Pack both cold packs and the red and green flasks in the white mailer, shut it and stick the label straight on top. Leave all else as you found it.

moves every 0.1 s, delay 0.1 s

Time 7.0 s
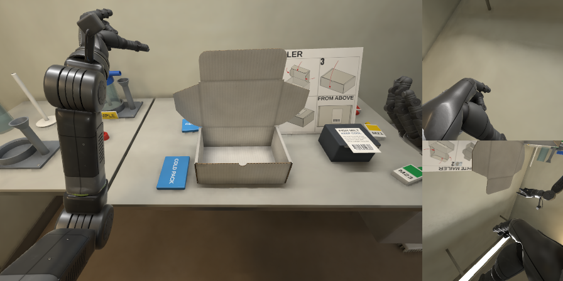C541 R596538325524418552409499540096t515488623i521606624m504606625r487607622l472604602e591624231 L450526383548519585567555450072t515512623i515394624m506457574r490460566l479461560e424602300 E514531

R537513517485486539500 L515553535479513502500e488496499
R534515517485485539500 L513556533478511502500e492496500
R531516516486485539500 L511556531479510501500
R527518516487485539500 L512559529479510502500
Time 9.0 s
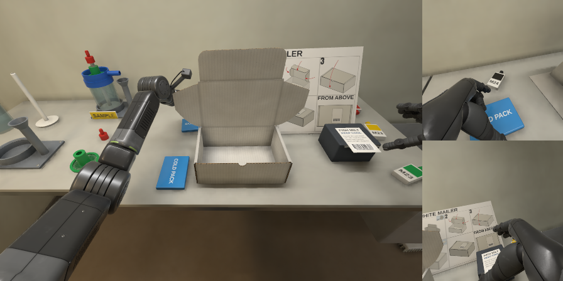C541 R600568335448557564565478573096t515488623i521606624m504606625r487607622l472604602e632573216 L480599411551586504508500400072t515512623i515394624m506457574r490460566l479461560e436584312 E514531

R497493456482528515500
R503494467489523508500
R502496485496511502500
hold
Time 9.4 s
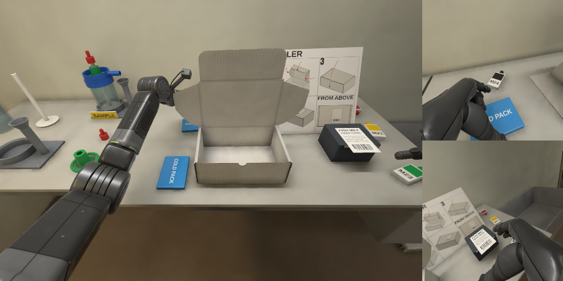C541 R600567323459562567585500552096t515488623i521606624m504606625r487607622l472604602e634569214 L480599411551586504508500400072t515512623i515394624m506457574r490460566l479461560e436584313 E514531

R500498500500500500500
hold
hold
hold
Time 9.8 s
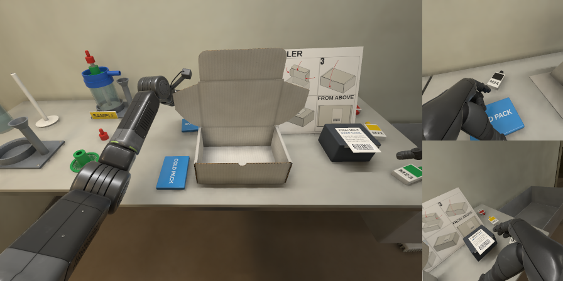C541 R600567323459562567585501552096t515488623i521606624m504606625r487607622l472604602e633569214 L480599411551586504508500400072t515512623i515394624m506457574r490460566l479461560e436583312 E514531

R499499500
R498498500 L498498499
R498498499 L498498498
hold
hold
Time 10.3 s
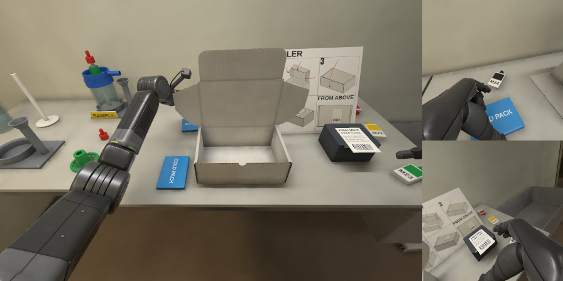C541 R600567323459562567585500552096t515488623i521606624m504606625r487607622l472604602e633569214 L480599410551586504508500400072t515512623i515394624m506457574r490460566l479461560e436584312 E514531

R499498499
hold
L499502500
L498514502
L497525503500499500500
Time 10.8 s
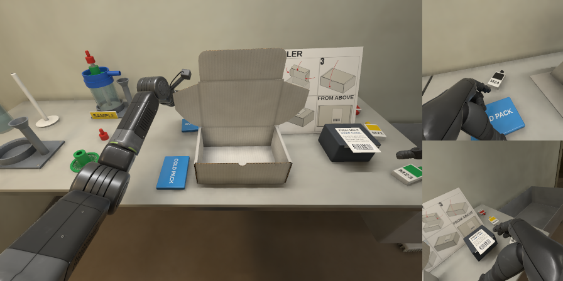C541 R600566323459562567585500552096t515488623i521606624m504606625r487607622l472604602e633569214 L480601411551586504508500400072t515512623i515394624m506457574r490460566l479461560e436584312 E514531

L497526502
L498519501
L498515500
L499511499
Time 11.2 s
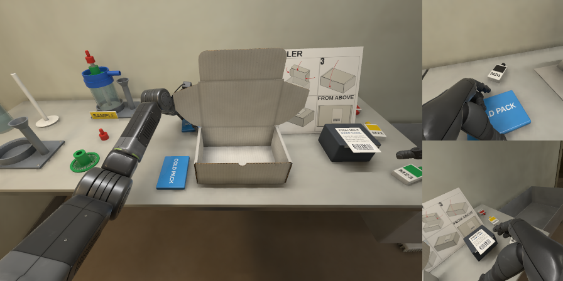C541 R600566323459562567585500552096t515488623i521606624m504606625r487607622l472604602e633569214 L479611412551586505509500400072t515512623i515394624m506457574r490460566l479461560e437587311 E514531

hold
hold
Lt500499500i500501500
L499499499t500495501i500504501
Li500504501
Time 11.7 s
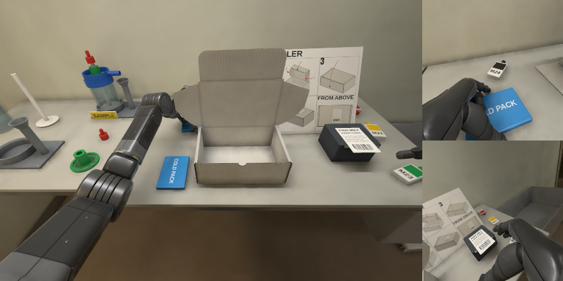C541 R600566323459562567585500552096t515488623i521606624m504606625r487607622l472604602e633569214 L479613412551586505509500400070t515511623i516396624m506457574r490460566l479461560e437588311 E514531

R499499499 Lt500492501i500509501
Lt500493501
Lt500494500i500506500
Lt500495500i500498500
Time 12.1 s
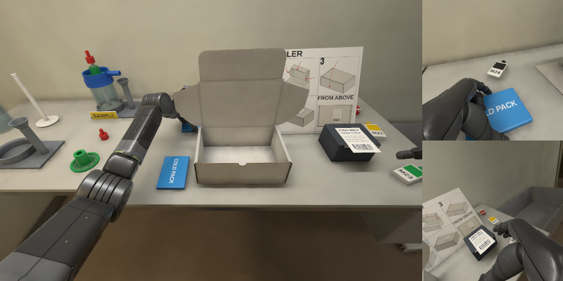C541 R600566323459562567585500552096t515488623i521606624m504606625r487607622l472604602e633569214 L479613412551586505509500400057t515503625i516404625m506457574r490460566l479461560e437588311 E514531

Lt500495501i500507501l500500499
Lt500488502i500516502m500500497r500500497l500500497
Lt501482502i501525501l501500497
Lt501479501m500500497r500500497
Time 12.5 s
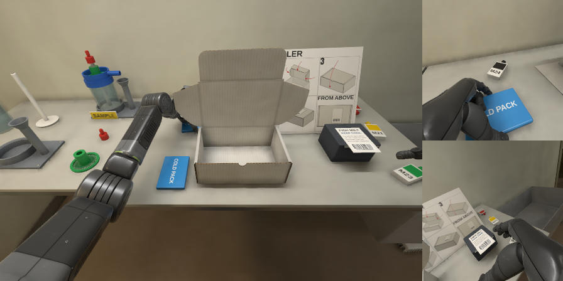C541 R600566323459562567585500552096t515488623i521606624m504606625r487607622l472604602e633569214 L479613412551586505509500400055t515501625i515406626m506457574r490460566l478461559e437588311 E514531

Li501521500m500500497r500500497l501499498
Lm500500497l501500498
Lm500500497r500500497l500500498
Lm500500497r500500497l500500498
hold
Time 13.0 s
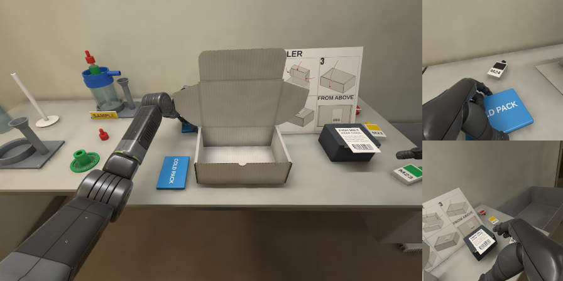C541 R600566323459562567585500552096t515488623i521606624m504606625r487607622l472604602e633569214 L479613412551586505509500400054t515501625i515407626m506457568r490460560l479460554e437588311 E514531

L499494499m500500497r500499497l500499498
L499479499
L493468500m500500497l500499498
L473472501
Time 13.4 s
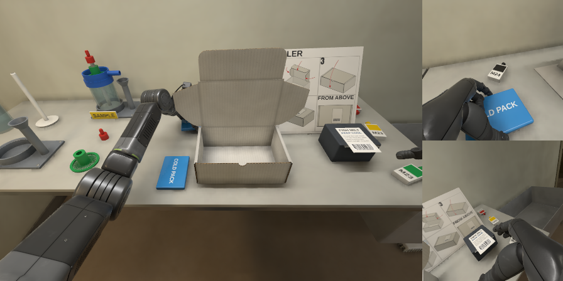C541 R600566323459562567585500552096t515488623i521606624m504606625r487607622l472604602e633569214 L478606412551586505509500400054t515501625i515407626m506456565r490459557l478459552e436586311 E514531

L454485500m500499498r500499499l500499499
L445494497
L449494489
L463489470r499499499e463516483
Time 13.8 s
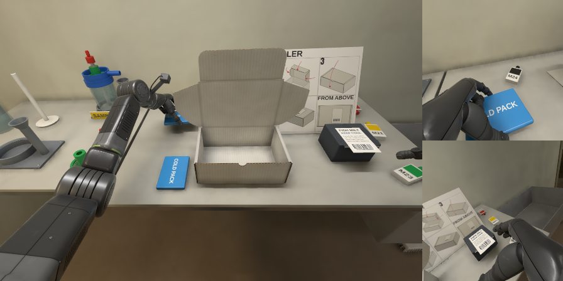C541 R600566323459562567585500552096t515488623i521606624m504606625r487607622l472604602e634569214 L458602410551586505509500400055t515501625i515407626m506456563r490458557l478458551e425586309 E514531

L479482453500501500500e460523475
L488479441499502500500
L492477437499503499500
L493477436
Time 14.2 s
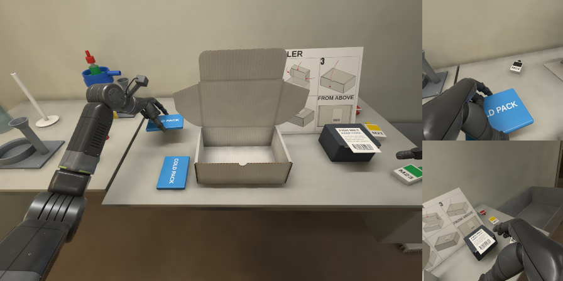C541 R600566323459562567585500552096t515488623i521606624m504606625r487607622l472604602e634569214 L452594388551586504507500400055t515501625i515407626m506456563r490458556l478458551e409595298 E514531

L496478437499503500500
L510479442499503500500
L527481451499503499500
L545487467499503499500
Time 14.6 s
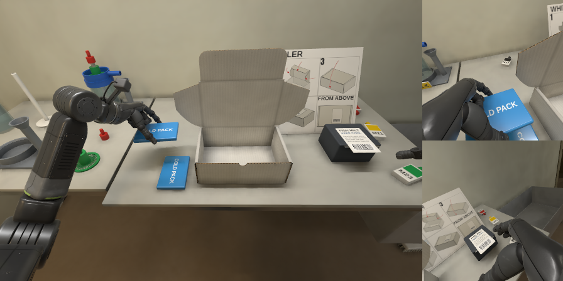C541 R600566323459562567585500552096t515488623i521606624m504606625r487607622l472604602e634569214 L456586365551586503505501400055t515501625i515407626m506456563r490458556l478458551e401599290 E514531

L557492484
L563494492499502500500
L563493493500503500500
L562494493
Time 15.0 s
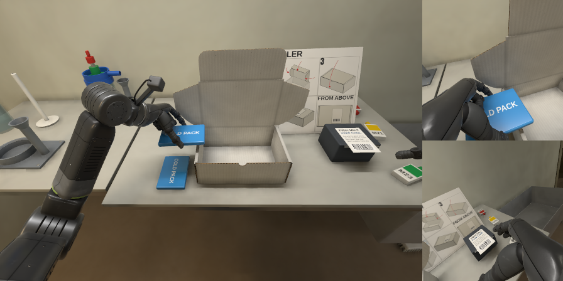C541 R600567323459562567585500552096t515488623i521606624m504606625r487607622l472604602e633570214 L481584360551586500501500400055t515501625i515407626m506456563r490458556l478458551e414599298 E514531

L561494493500502499500
L562495493
L560497494500502500500
L548512496
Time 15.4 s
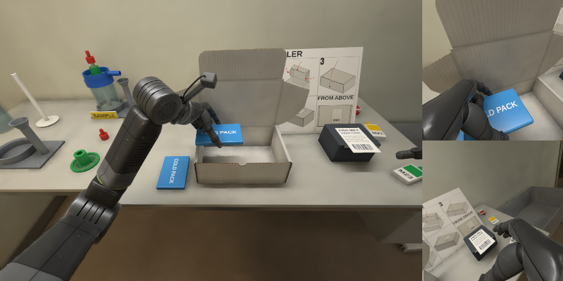C541 R600567323459562567585500552096t515488623i521606624m504606625r487607622l472604602e633569214 L507583357551586499499499400055t515501625i515407626m506456563r490458556l478458551e433597305 E514531

L534528498
L516541501
L504544503
L498543503
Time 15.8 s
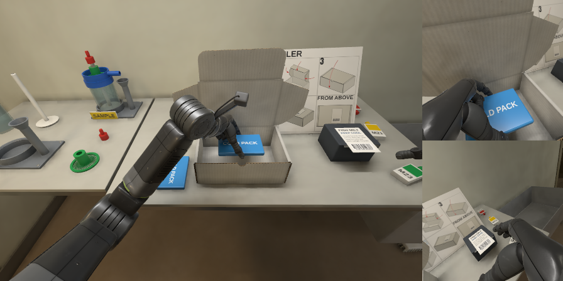C541 R600567323459562567585500552096t515488623i521606624m504606625r487607622l472604602e633569214 L516598358551586498498499400055t515501625i515407626m506456563r490458556l478458551e436604301 E514531

L498537501
L499528500
L499520500t500484501i500515501r500499500
L499510500t500495501i500505501r500499500
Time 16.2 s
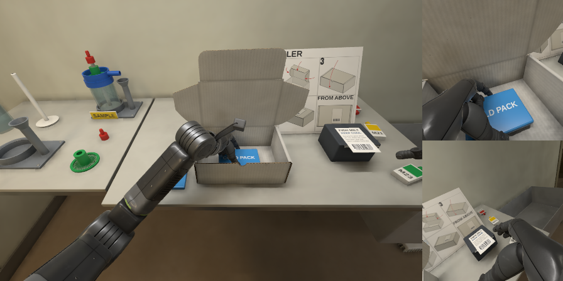C541 R600566323459562567585500552096t515488623i521606624m504606625r487607622l472604602e633569214 L516611358551586499498499400055t515501625i515407626m506456563r490458556l478458551e434610295 E514531

Lt500501500i500499500r500501500
Lt500501500i500499500r500501500
Lt500502500i500499500
L499499499t500502500i500498500
Lt500505499i500493499m500500502r500500501l500501501
Lt500505499m500501506r500502503l500500503
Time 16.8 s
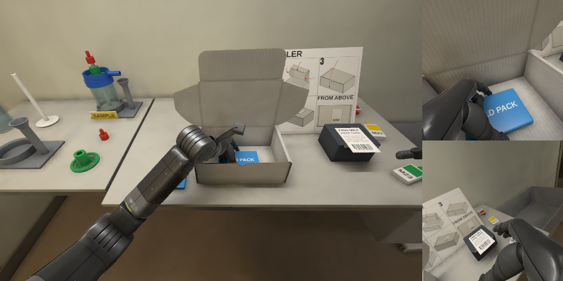C541 R600567323459562567585500552096t515488623i521606624m504606625r487607622l472604602e633569214 L516612359551586499498500400062t515506625i515402625m506456563r490458556l478458551e434611295 E514531

Li500495499r500501506l500501504
Lm500500506r500501504
Lm500500506r500500503l501502504
Lr500500502
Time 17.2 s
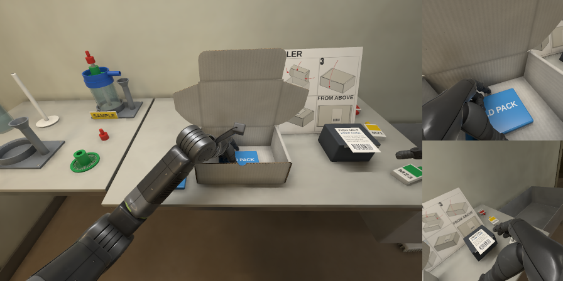C541 R600567323459562567585500552096t515488623i521606624m504606625r487607622l472604602e633569214 L516612359551586499498499400068t515510624i515397624m506456571r490460562l478460556e434611295 E514531

Lm500500503r500500502l501501503
Lr500500502
Lm500500501r500500502l500500502
Lr500500502
hold
Lr500500501
hold
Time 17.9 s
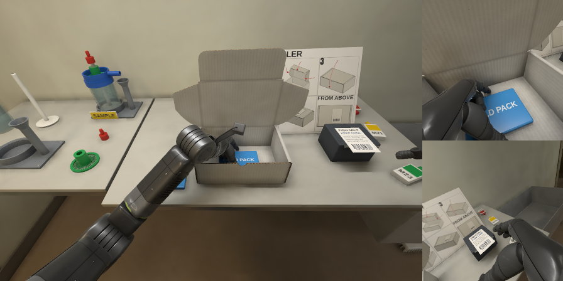C541 R600567323459562567585500552096t515488623i521606624m504606625r487607622l472604602e633569214 L516612359551586499498499400068t515510624i515397624m506457574r490460566l478461560e434611295 E514531

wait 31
L499480499
L499460498e504482516
L499448496e506476521
L497448493500501500500
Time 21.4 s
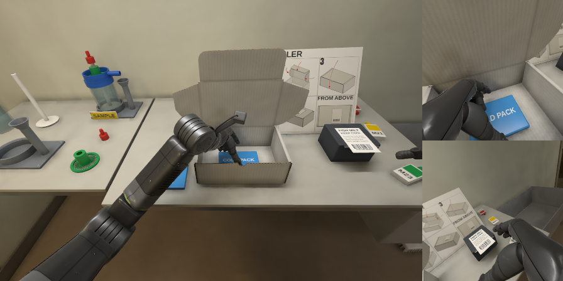C541 R600567323459561567585500552096t515488623i521606624m504606625r487607622l472604602e633570214 L516599358551586499498500400068t515510624i515397624m506457574r490460566l478461560e436605300 E514531

L490450492500506500500
L481458493500513500500
L468475496500520500500t500501500i500499500
L459493497500526500500t501500500
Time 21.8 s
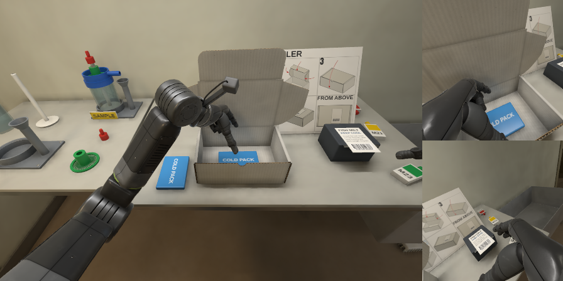C541 R600567323459561567585500552096t515488623i521606624m504606625r487607622l472604602e633569214 L509582355550586491482500402068t515510624i515397624m506457574r490460566l478461560e432597306 E514531

L455503498499529499500t500501500
L456504498499529499500
L456504498500529500500
L457504497500529500500i500499500
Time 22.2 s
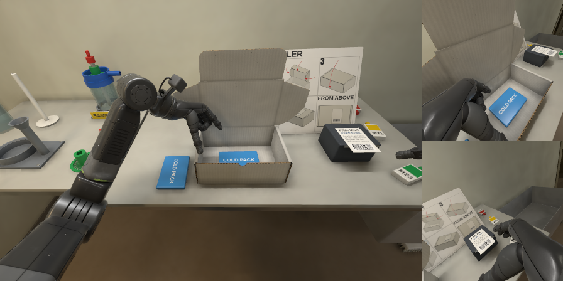C541 R600566323459562567585500552096t515488623i521606624m504606625r487607622l472604602e634569214 L490584353542586470443499418069t515511623i515396624m506457574r490460566l478461560e419595303 E514531

L457503497500529500500
L457504497500529500500t500501500
L458504497500529500500e485479504
L460505497500529500500e481472505
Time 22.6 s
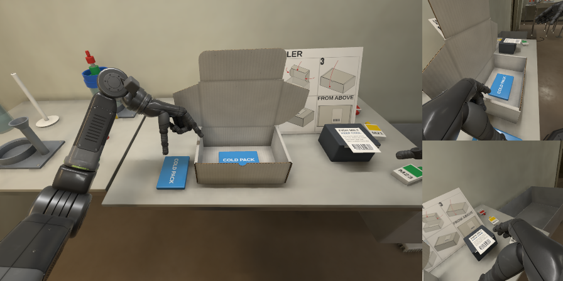C541 R600566323459562567585500552096t515488623i521606624m504606625r487607622l472604602e634569214 L474586352529586457417500444070t515512623i515397624m506457574r490460566l478461560e415591303 E514531

L470511496500528500500i500498499e486472506
L482519496500528500500e497477508
L498528496500529500500e508482511
L509533496500527500500e516487512
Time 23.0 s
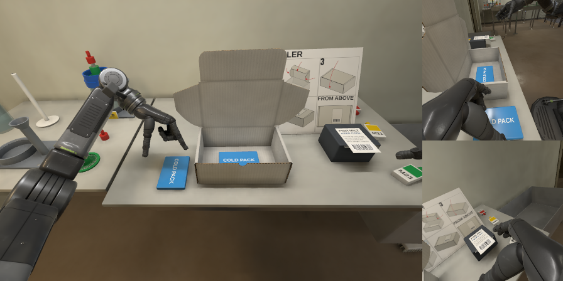C541 R600566323459562567585500552096t515488623i521606624m504606625r487607622l472604602e634569214 L463594350506585448401500488069t515512623i515399625m506457574r490460566l478461560e411579307 E514531

L509522497501517500500e514494508
L503507498e506497503
hold
hold
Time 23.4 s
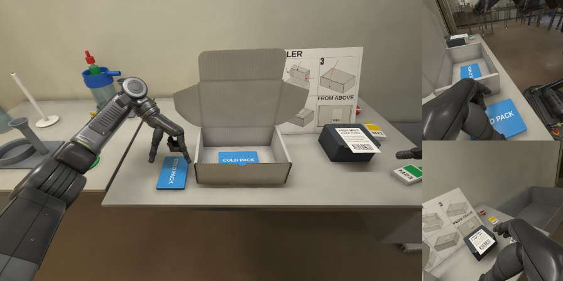C541 R600567323459562567585500552096t515488623i521606624m504606625r487607622l472604602e633569214 L465600349498586449400500503069t515512623i515399625m506457574r490460566l478461560e414577309 E514531

hold
hold
hold
L501499499
hold
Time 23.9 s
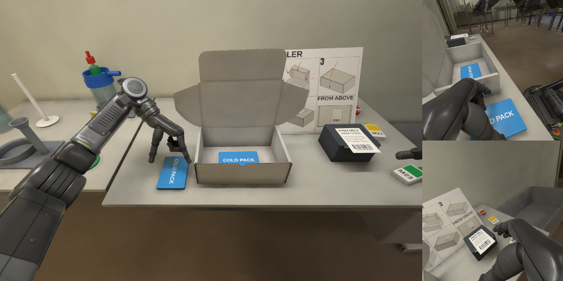C541 R600567323459562567585500552096t515488623i521606624m504606625r487607622l472604602e633569214 L465600349498586449400500503069t515512623i515399625m506457574r490460566l478461560e414577309 E514531

L500499500
hold
hold
hold
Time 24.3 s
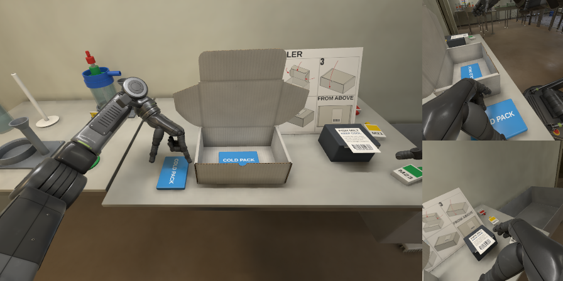C541 R600567323459562567585500552096t515488623i521606624m504606625r487607622l472604602e634569214 L466600350498586449400500503069t515512623i515399625m506457574r490460566l478461560e414577309 E514531

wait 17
L499516500e498502499
L498532500e497506497
L498533500e499508497
L499522500500499500500
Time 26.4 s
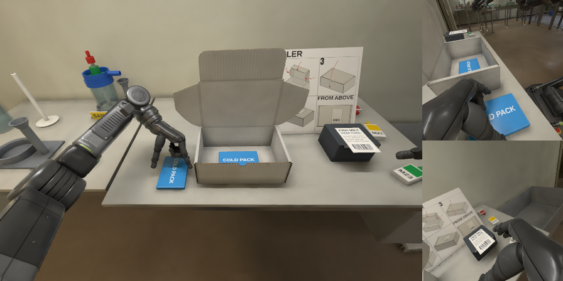C541 R600567323459562567585500552096t515488623i521606624m504606625r487607622l472604602e634569214 L465610350498586448400500503069t515512623i515399625m506457574r490460566l478461560e413579308 E514531

L500510500
hold
L499499499
Lt500493501i500502500
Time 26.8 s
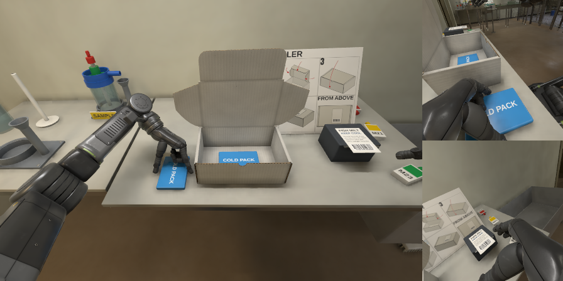C541 R600567323459562567585500552096t515488623i521606624m504606625r487607622l472604602e634569214 L465613350499586448400500502069t515512623i515399625m506457574r490460566l478461560e413580308 E514531

Lt500491501i500504500
Lt500492501i500502500
Lt500494500i500495498
Lt500495501i500499500
Lt500487502i500508501m500500497r500500498l501500498
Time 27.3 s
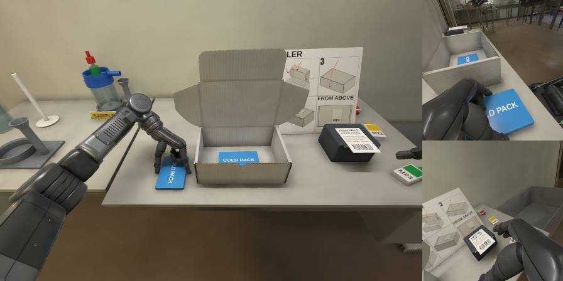C541 R600567323459562567585500552096t515488623i521606624m504606625r487607622l472604602e634569214 L465613350499586448400500502059t515504624i515403626m506457574r490460566l478461560e413580308 E514531

Lt501481502i501518502r500500497
Lt500480501i500518502m500500497l501500497
L500500499t500480501i500519502m500500497r500500497
Lt500480500m500500497r500500497l501500497
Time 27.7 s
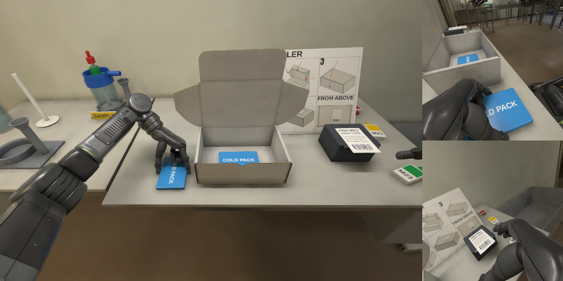C541 R600567323459562567585500552096t515488623i521606624m504606625r487607622l472604602e634569214 L465613350499586448400500502055t515501625i515406627m506456571r490460563l479461557e413580308 E514531

Lm500500497
Li501517501m500500497r500500497l500500498
Lm500500497l500500498
hold
L500491499i501518502m500500497r500499498l500499498
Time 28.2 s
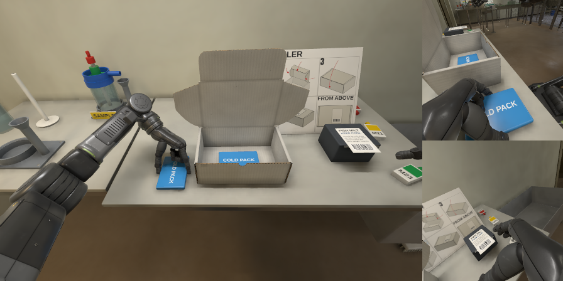C541 R600567323459562567585500552096t515488623i521606624m504606625r487607622l472604602e634569214 L465613350499586448400500502054t516500625i515406627m506456566r490460559l479461554e413580308 E514531

L500475499
L499458497500497500500
L499448494500490500500i500519502m500499499r500499499l500499499
L499448491500483500500
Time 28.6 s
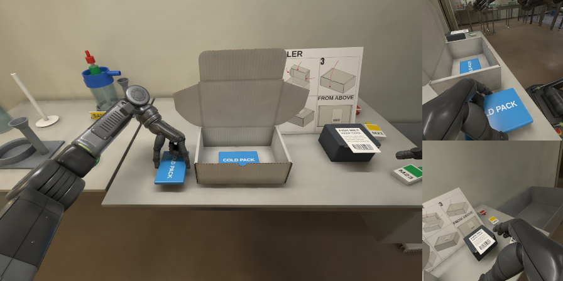C541 R600566323459562567585500552096t515488623i521606624m504606625r487607622l472604602e633569214 L465601349500586448400499499054t514500625i516405627m506456564r490459558l479460552e410576307 E514531

L500452489500476500500
L506462489500472499500r499499499l500499499e467492483
L514472493500471499500
L524482499499471499500
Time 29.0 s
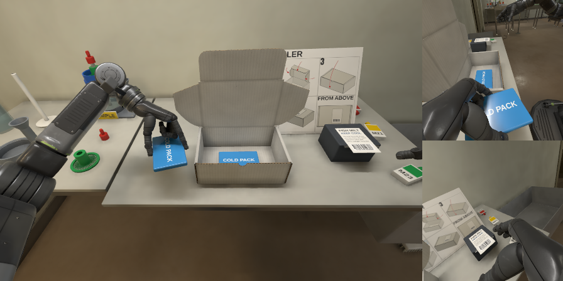C541 R600566323459562567585500552096t515488623i521606624m504606625r487607622l472604602e634569214 L468583346518586452407500464055t514500625i515405627m506455563r490458556l478458551e398573301 E514531

L534491505499471500500
L540498508500471500500
L543500508500471499500
L543500508500471499500
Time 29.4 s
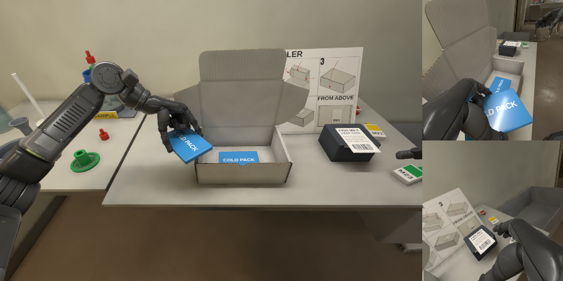C541 R600567323459562567585500552096t515488623i521606624m504606625r487607622l472604602e634569214 L483581349536586463430499429055t514500625i515405627m506455563r490458556l478458551e397573301 E514531

L544500508501470500500
L543500508501470500500
L543501508500471500500
L542506508500472500500
